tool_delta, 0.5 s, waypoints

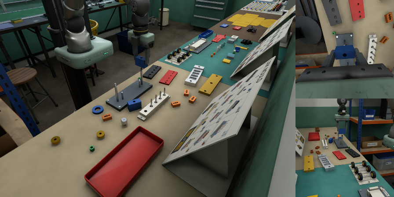R -29 360 739, 0 100 0, 79 0 -62, 56. Camera 516, 0 63 78, 100 0 0

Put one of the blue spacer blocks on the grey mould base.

R500500510500500501490
